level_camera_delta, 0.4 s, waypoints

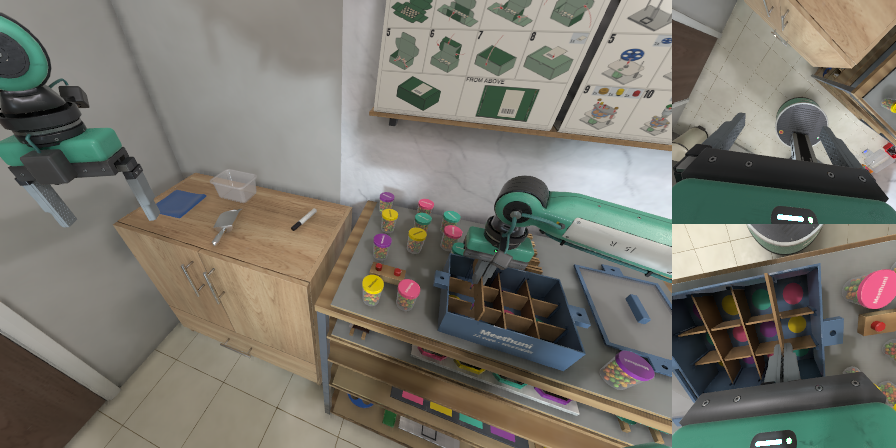R 321 470 380, 0 100 0, -94 0 35, 2. L -342 243 318, 0 100 0, 99 0 13, 110. Base. Camera 576, 0 64 77, 100 0 0

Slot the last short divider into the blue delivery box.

R500537500500500500498 L500500500 B500500500
